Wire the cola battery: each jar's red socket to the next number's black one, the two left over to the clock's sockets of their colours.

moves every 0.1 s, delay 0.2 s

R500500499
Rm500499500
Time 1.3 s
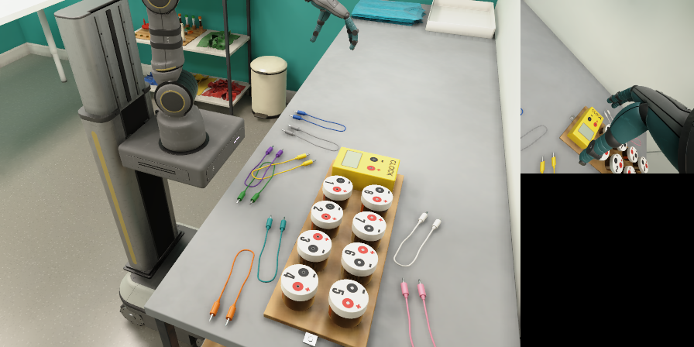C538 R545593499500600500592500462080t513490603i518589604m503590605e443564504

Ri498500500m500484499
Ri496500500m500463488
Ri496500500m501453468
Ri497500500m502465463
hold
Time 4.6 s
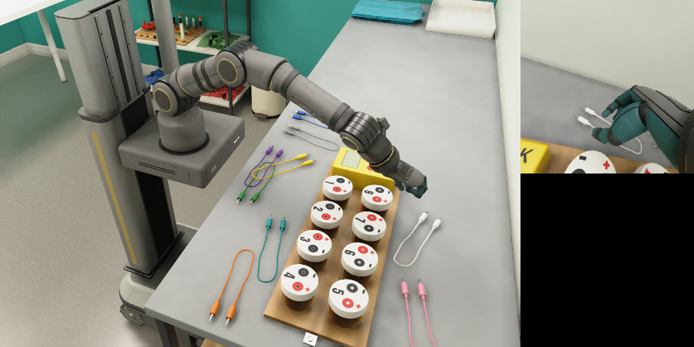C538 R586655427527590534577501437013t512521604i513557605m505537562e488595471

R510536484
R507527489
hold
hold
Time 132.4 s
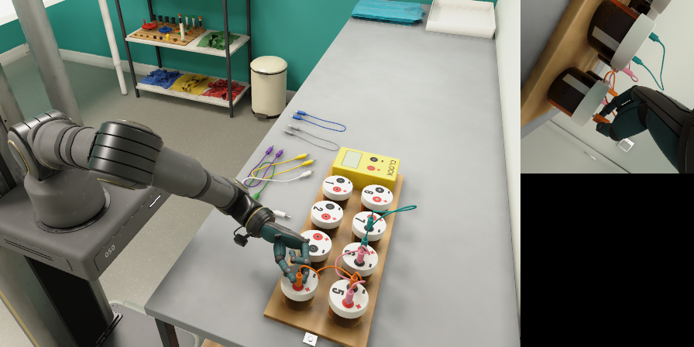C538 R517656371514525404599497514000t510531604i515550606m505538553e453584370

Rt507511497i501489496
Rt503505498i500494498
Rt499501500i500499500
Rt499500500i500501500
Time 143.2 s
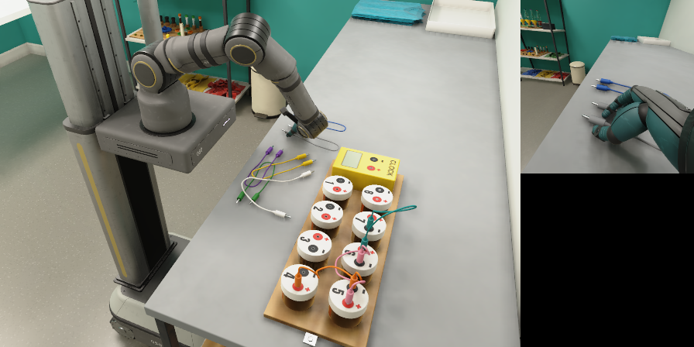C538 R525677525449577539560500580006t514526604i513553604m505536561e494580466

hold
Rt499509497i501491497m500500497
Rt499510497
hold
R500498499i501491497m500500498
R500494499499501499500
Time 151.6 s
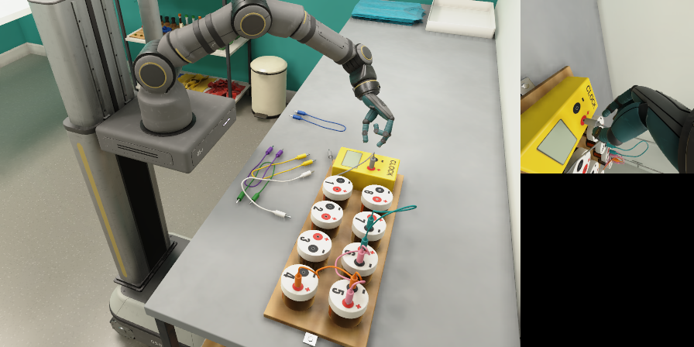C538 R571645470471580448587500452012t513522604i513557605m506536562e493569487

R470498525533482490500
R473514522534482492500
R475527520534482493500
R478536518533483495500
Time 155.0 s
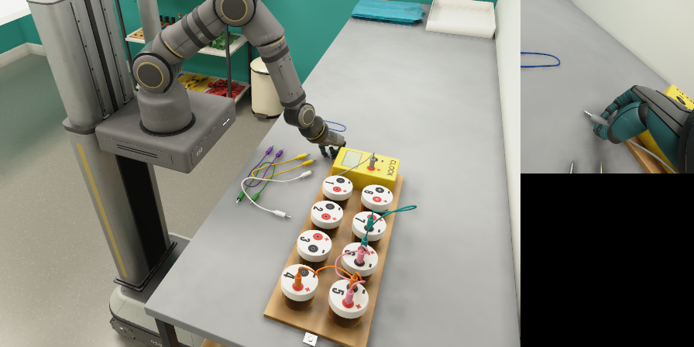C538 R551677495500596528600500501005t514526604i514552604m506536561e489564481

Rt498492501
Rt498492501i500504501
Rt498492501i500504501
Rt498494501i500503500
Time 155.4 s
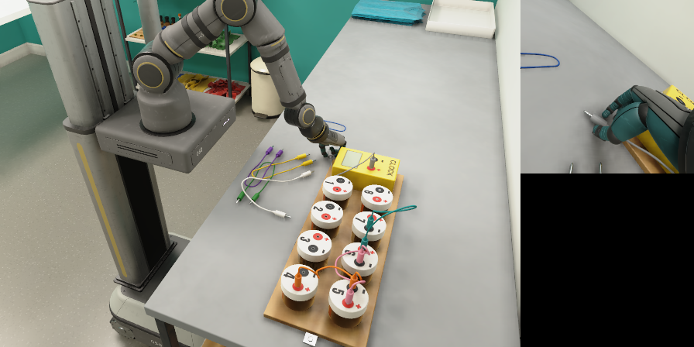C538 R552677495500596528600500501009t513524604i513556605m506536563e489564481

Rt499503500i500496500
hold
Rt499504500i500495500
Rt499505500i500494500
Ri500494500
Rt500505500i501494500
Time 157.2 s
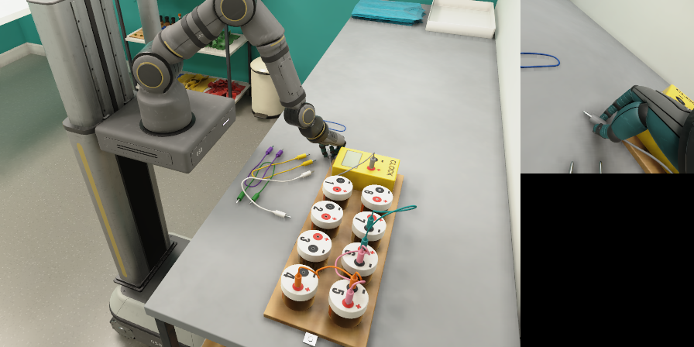C538 R551677495500596528600500501002t514526604i514546605m506536557e489564481

R501492499498499500500m500500498e495494498
R501484498496499500500e490489498
R501482497t501514496i502488496m500500498e489487499
Rt501509498i502492498m500501498e492490500
R500493498t500507498i501493498m500501499
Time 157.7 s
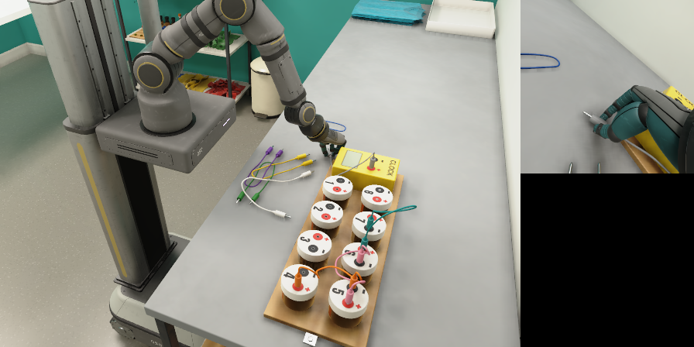C538 R552675495499597526600500501002t513527604i513547605m506537555e487562481

Ri501492497
Rt501507498m500500501
hold
hold
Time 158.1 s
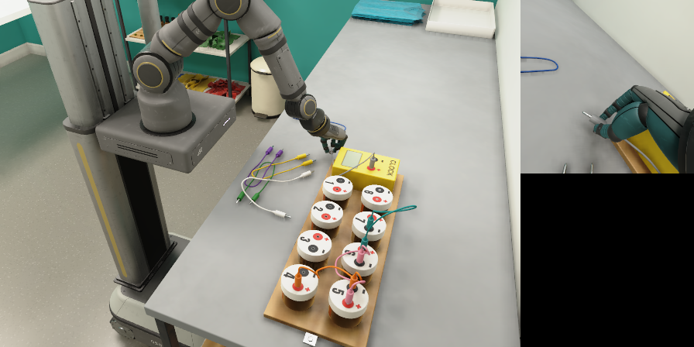C538 R552672494499597524600500502003t513527605i513547606m506537553e486560481

R501491495496499499500
R503477490491497499500
R506463481484496499500
R508452474478494498500
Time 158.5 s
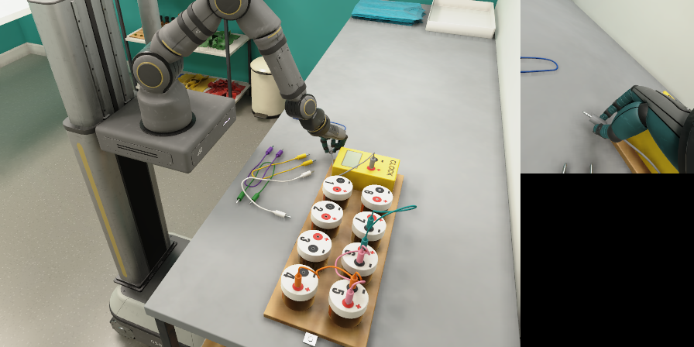C538 R552672494499597524600500502003t513526605i513547606m506537554e485560481

R510447467473494497500
R511445464470493497500
R511444462469493496500e471480500
R511445461468493496500e473483503
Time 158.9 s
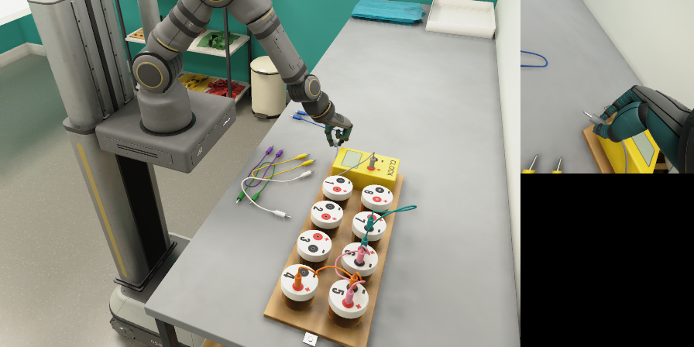C538 R554660487500600504600500507003t513526605i513547606m506537554e478553481

R511448460468492495500e478486511
R512454459468492494500t501509498
R513464455467492493500t501508498i501493498
R513475452467492492500
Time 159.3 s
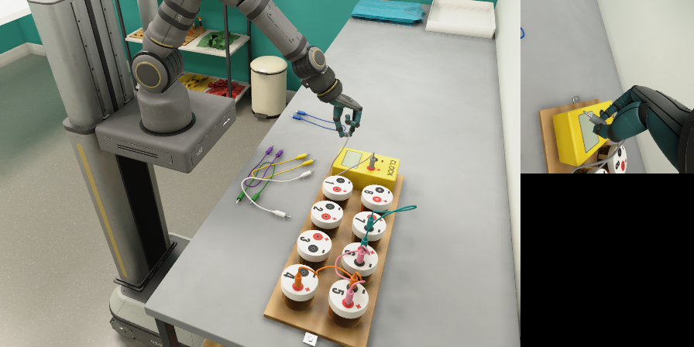C538 R557643474504596472599500515003t513526605i513547606m506537554e469547482

R514486448466492492500
R515494446466491491500t501508498i502491497
R516500445465491489500t501510497i502490496
R516504445466490488500t501511497i502489496m500500499
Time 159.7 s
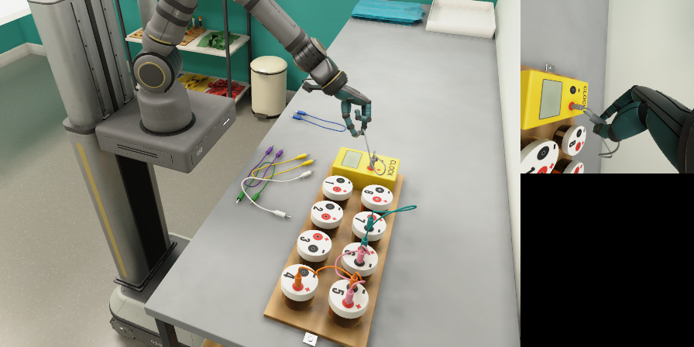C538 R560634459514580442597500523003t514527605i513548606m506537554e468546486

R515508450468491488500t501513496i501488495
R513512456472491489500t502515495i502486494
R510519465478493491500t502516495i503485494
R507525475483494493500
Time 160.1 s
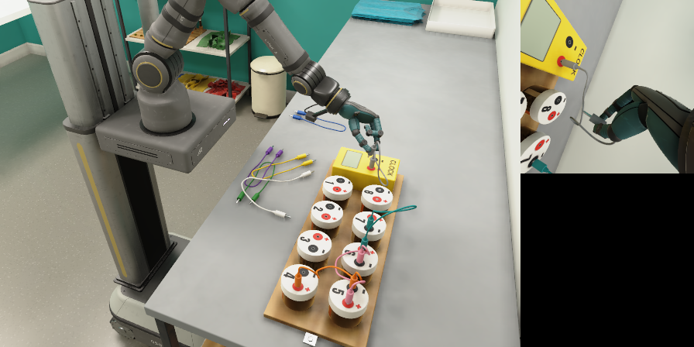C538 R565633441526553419595500531003t514527605i513547606m506537553e474550480

R504531484489496495500t501514496i501487495
R502534491493498497500t501508498i499491497e523528487
R501533495495499498500t501507498i500493497
R501529497
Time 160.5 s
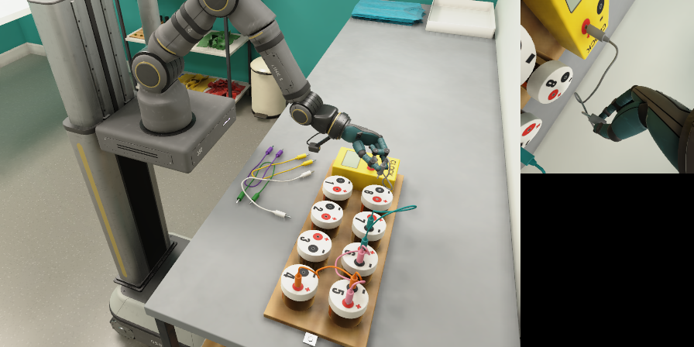C538 R568639432535533412593500537002t514527605i515547606m506537553e482558475

R500522498498499499500m500500501
R500513499
hold
hold
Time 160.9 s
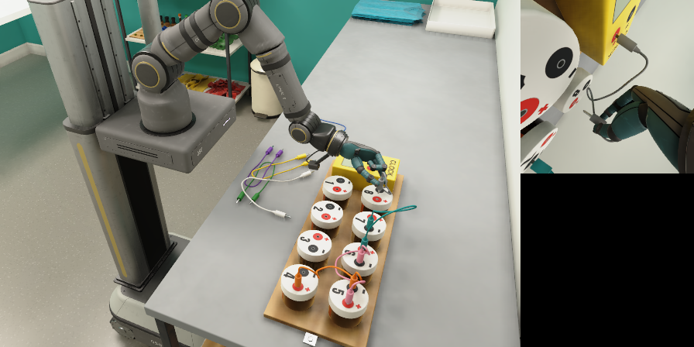C538 R568648431537528411592500538003t514527605i514548605m506537553e488565472

hold
hold
R500503500
R500507501500500501500
R500509501
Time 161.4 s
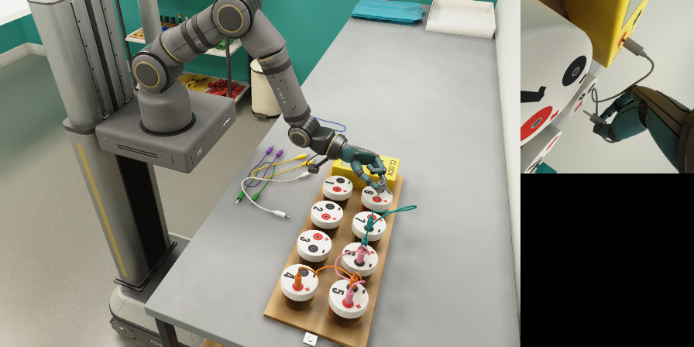C538 R568650431537528411592500539003t514527605i514548605m506537554e489567472

R500509501
R500506500
hold
hold
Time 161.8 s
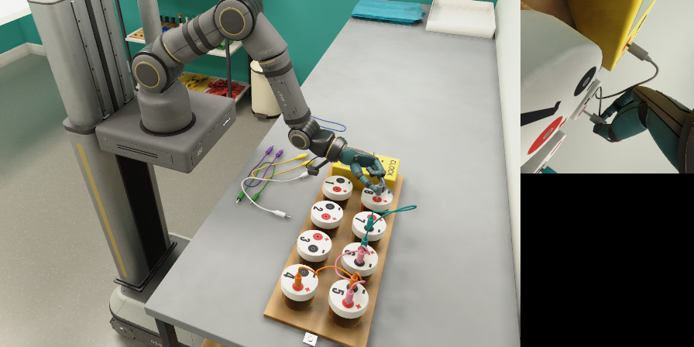C538 R568652431537528411592501539003t514527605i514548605m506537554e490568472

hold
hold
hold
hold
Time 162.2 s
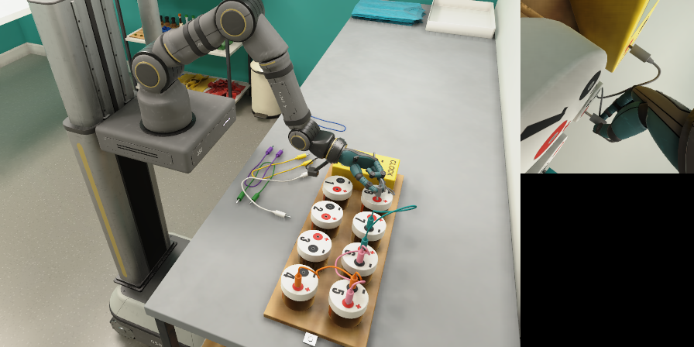C538 R568653431537528411592501539003t514527605i514548605m506537554e490569472

R500500499t500509497i501490497
R499501499t500512496i502488496
R499504499i502487495m500500499
R499507499
R499508499
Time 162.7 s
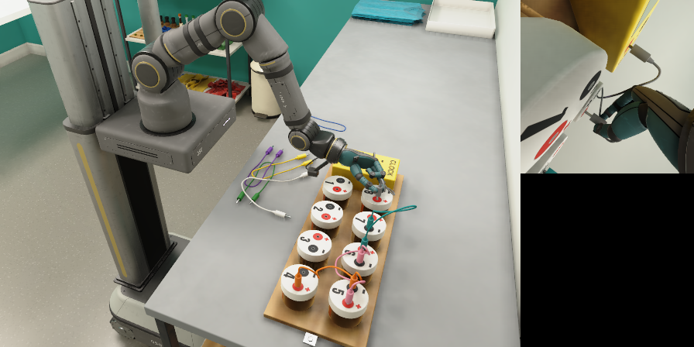C538 R568653431537528411592501539002t513527604i514548606m506537554e490569472

R499508499t501514495i503485494
Rt502517494i503482493
Rt503519493i504480491
Rt503521492i503477489
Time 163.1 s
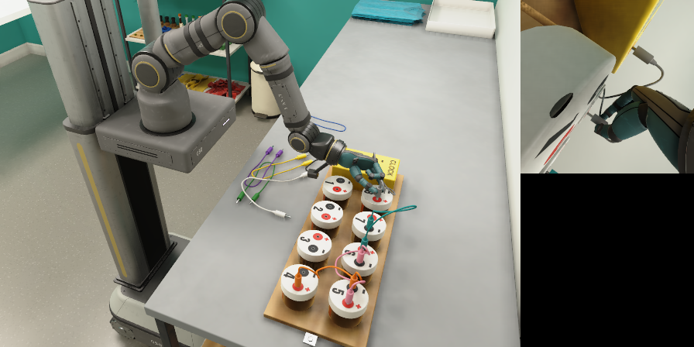C538 R568654431537527411592500539002t512528604i514548606m506537553e491570472

Rt503523490i503474487
Rt503524489i505474486
hold
Rt503524490i505474487
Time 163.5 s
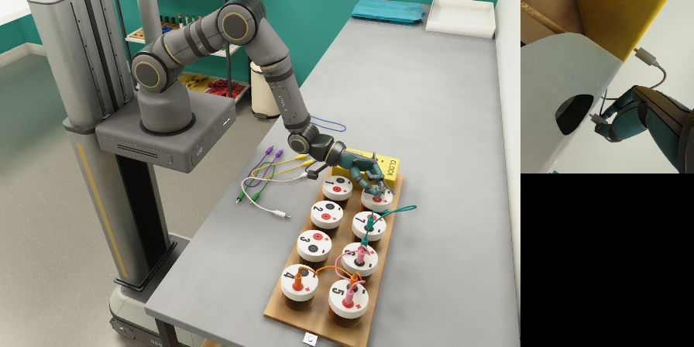C538 R568655431537528411592500539001t512529604i513548606m506537553e491570471

Rt502517494i503481492m500500502
Rt501503498i500497497m500499503
Rt501494500i499508499m499499507
Rt501492500i499509499m499500505
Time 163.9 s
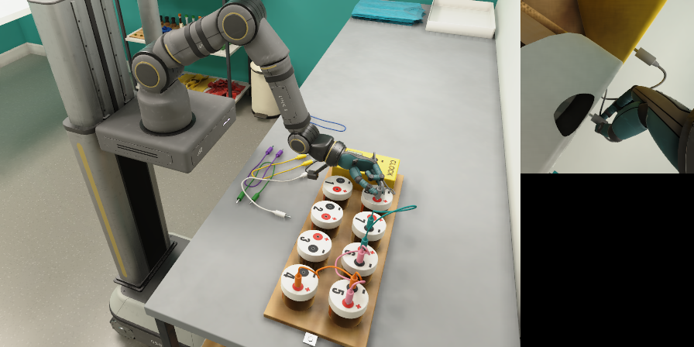C538 R568655431537528411592500539001t512529604i514548606m506537553e491570471

Rt501492501i499509500m500500503
Rt500496501i499504501m500500502
Ri500501500m500500502
Rt500501500i500499500
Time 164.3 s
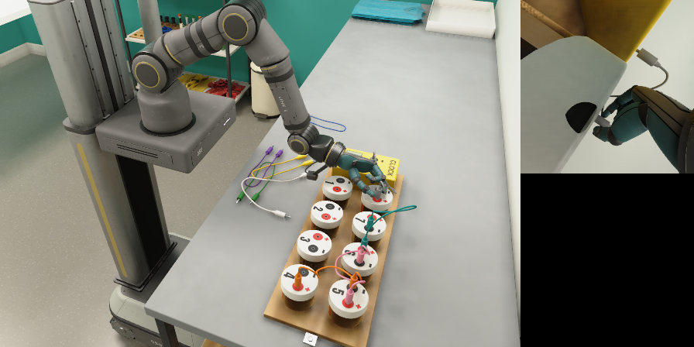C538 R568656431537528411592501539012t513522604i513557605m505537559e491571471

R499499503m500500502
R497497507
R493494515
R489491524
R484484534
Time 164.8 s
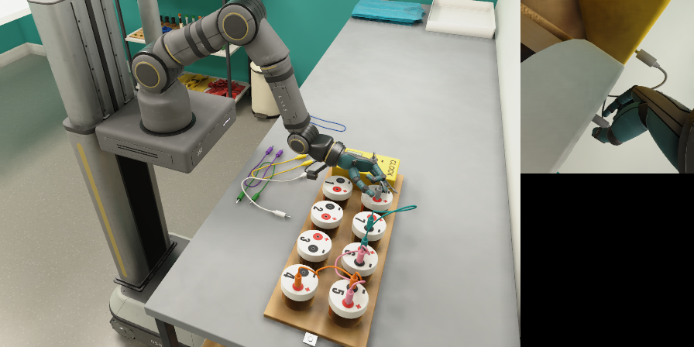C538 R568656431537528411592501539013t513521604i513558605m505536562e491570472

R481477542
R479468547
R478460549
R479454546
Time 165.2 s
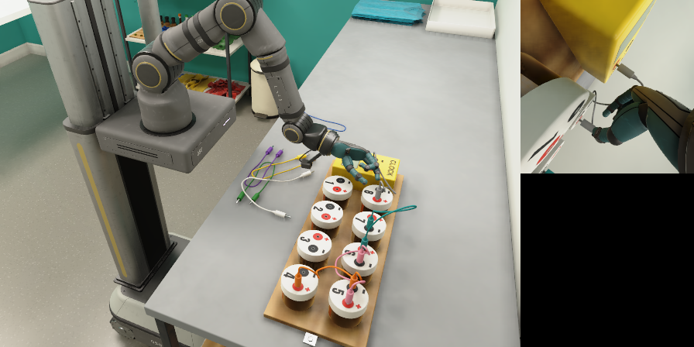C538 R564652440537528412592501539012t513522604i513558605m505536562e489565476

R481450541
R486452529
R491456519
R496469509
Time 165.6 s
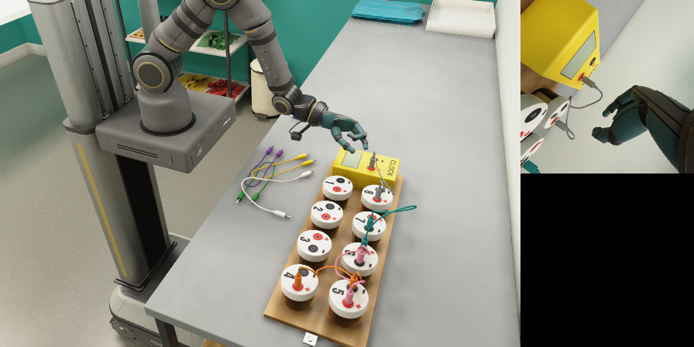C538 R558639455537528412592501539012t513522604i513558605m505536562e480554483

hold
hold
hold
hold
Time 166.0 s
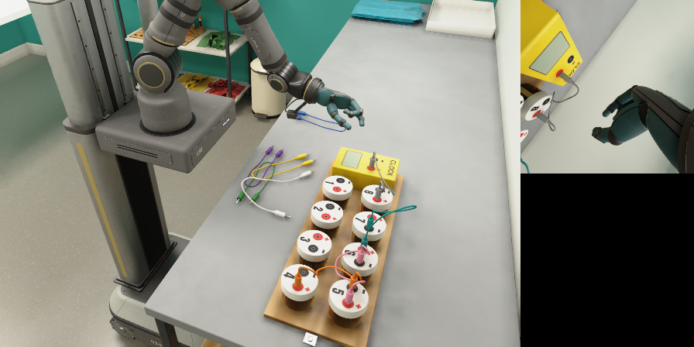C538 R556628460537528411592501539012t513522604i513558605m505536562e470547487

B500499500
B500492500
B500478500
B500462500
B499448501
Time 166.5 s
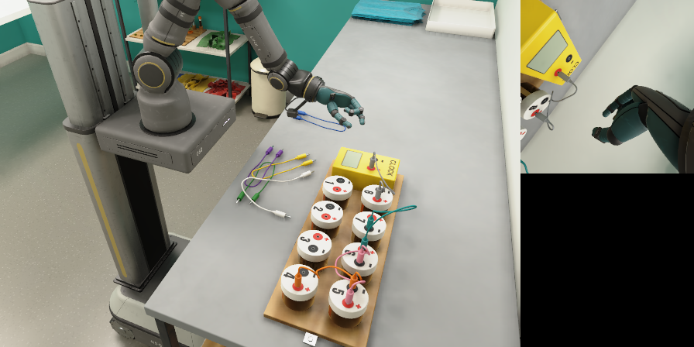C538 R556627460537528411592501539012t513522604i513558605m505536562e470547486

B499440501
B499437501
B500440500
B500448501
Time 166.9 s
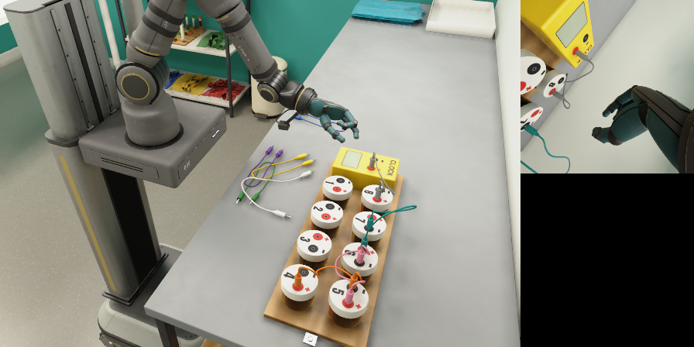C538 R548627442537528411592501539012t513522604i513558605m505536562e462547469

B500460501
B499475500
hold
hold
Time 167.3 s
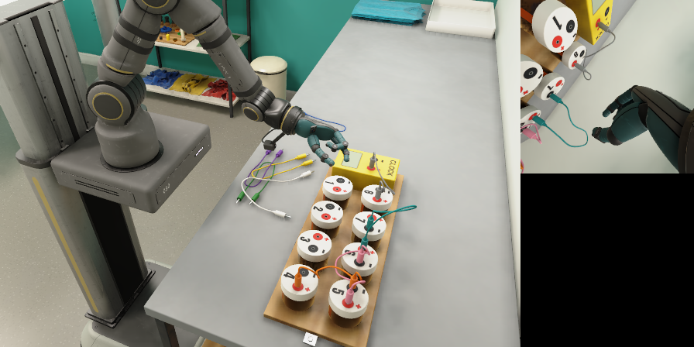C538 R540627423538528412592500539012t513522604i513558605m505536562e454547449

hold
hold
hold
hold
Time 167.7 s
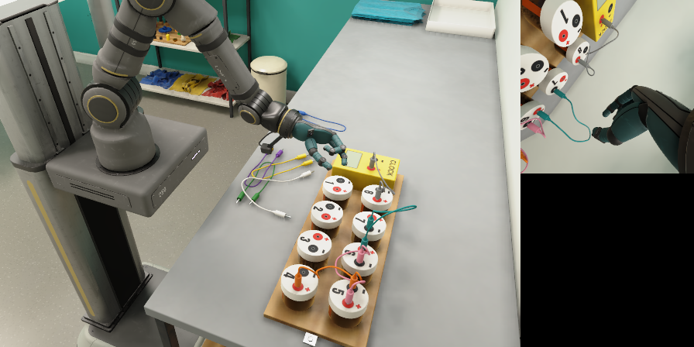C538 R539628421537528412592501539012t513522604i513558605m505536562e453547447

hold
R499501501502502501500
R498503503505504502500
R497506508511508504500
R496508512516512505500
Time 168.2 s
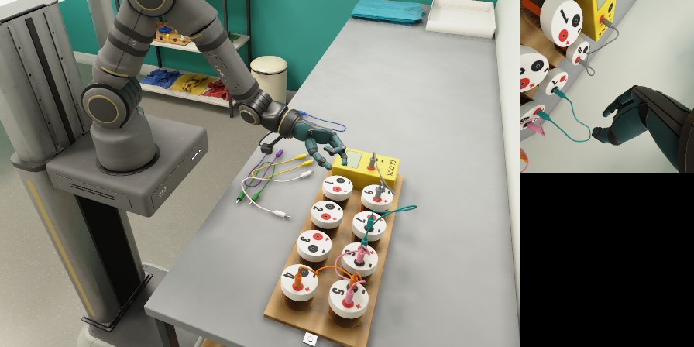C538 R539628421537528411592501539012t513522604i513558605m505536562e453547447

R494511517521517507500
R492514520526520507500
R492516523529522506500
R491517524531523505500
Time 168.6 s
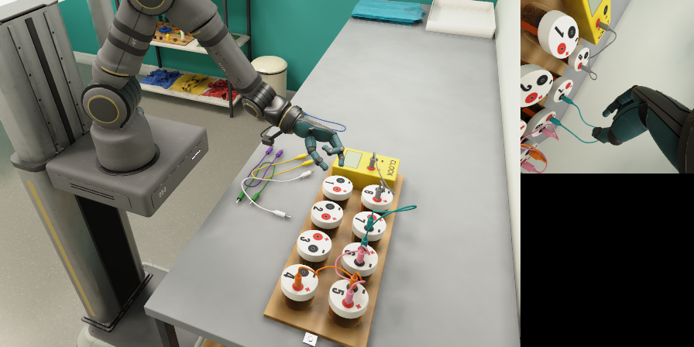C538 R538630424526541413596500529012t513522604i513558605m505536562e452547448

R491517523531523503500
R490517523532523502500
R490518522532523499500
R490518522532524498500
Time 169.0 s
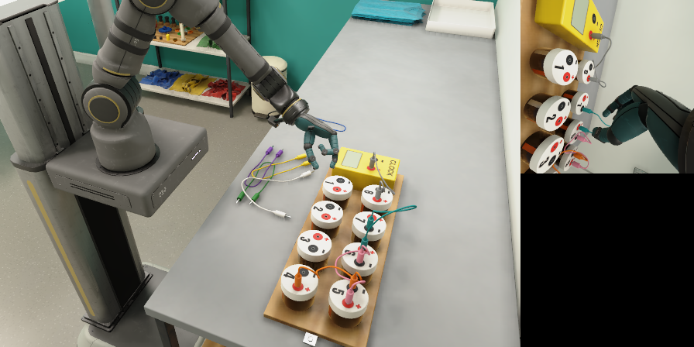C538 R535636431504567426600500506012t513522604i513558605m505536562e453547450

R490518521531524496500
R489517520531524494500
R489516519530523492500
R488515518529523490500
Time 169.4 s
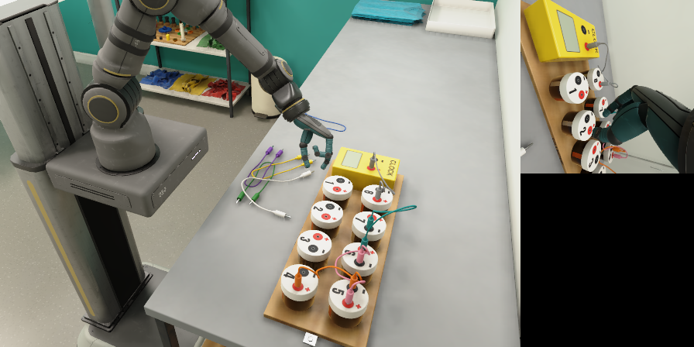C538 R531642439491588453598500481012t513522604i513558605m505536562e453547449

R488515518529523488500
R488515517528523487500
R488515517527523485500
R487515517526523483500
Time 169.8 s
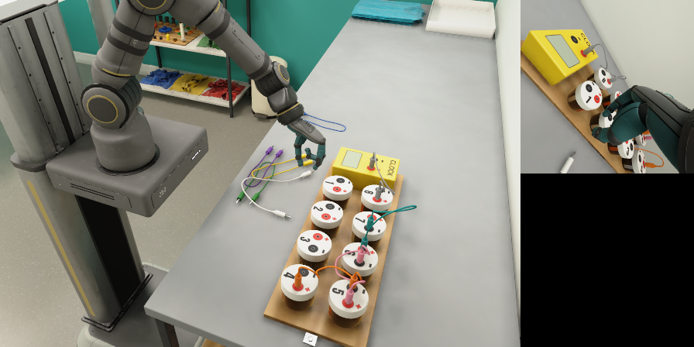C538 R528648446493598484591499458012t513522604i513558605m505536562e452546448

R487516518525524481500
R486517519524524480500
R486519520523523480500
R487521521521521480500
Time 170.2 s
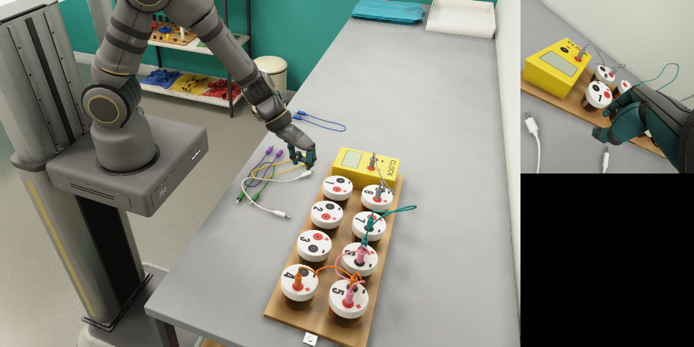C538 R525652453510599510578499437012t513522604i513558605m505536562e451546449

R488525522518518481500
R489529522514515484500
R491530520510511488500
R492529517507507492500
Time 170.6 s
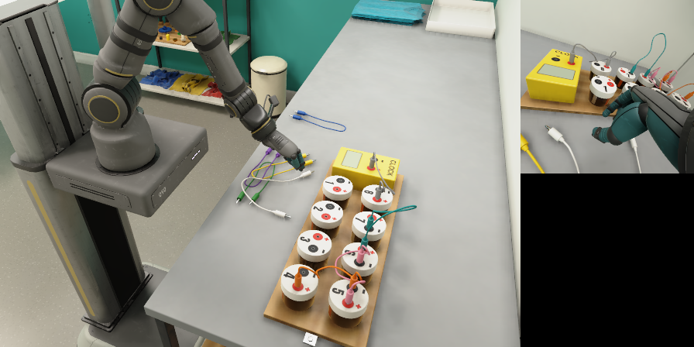C538 R522658459534590525561499421012t513522604i513558605m505536562e455548450

R495521510504504495500
R497512505
hold
hold
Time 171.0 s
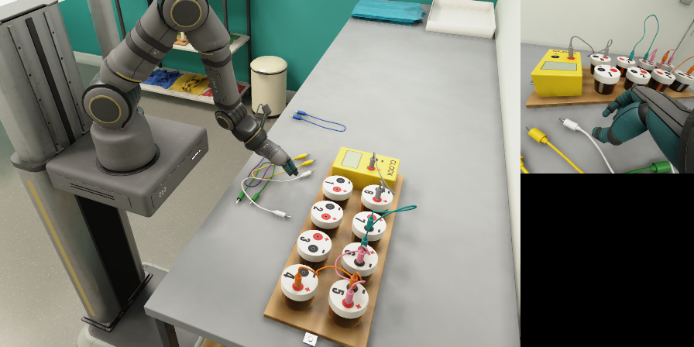C538 R520667465547584529553500415012t513522604i513558605m505536562e465556452

hold
hold
R505502502501500499500
R511505506502500497500
R520510512504500494500
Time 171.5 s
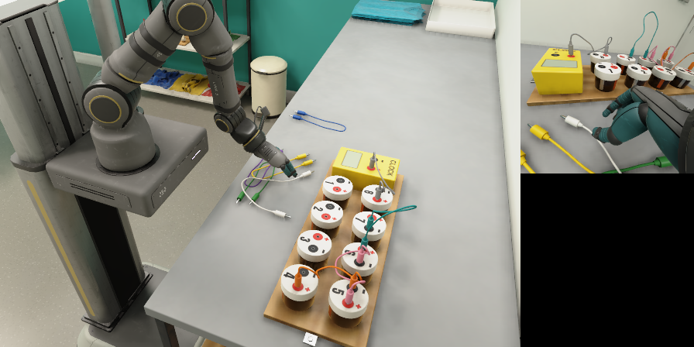C538 R520668466548583529552500415012t513522604i513558605m505536562e467557452

R525514516505500493500
R524518515504499493500
R519519512503499495500
R513519508
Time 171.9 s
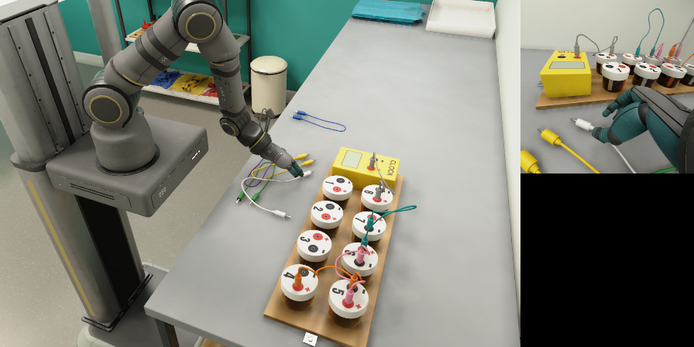C538 R525671470552579532552500415012t513522604i513558605m505536562e470561453

R508516505
R505511502
R502506500
hold
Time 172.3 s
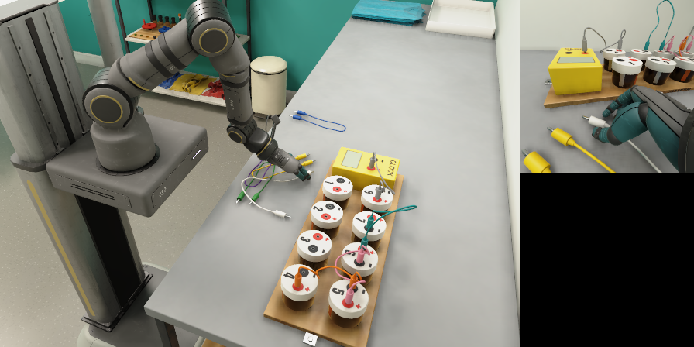C538 R530677472554577534553500415012t513522604i513558605m505536562e476569454

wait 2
Rt499504500i500496500
hold
Rt499504500i500496500
Rt499504500i500495500
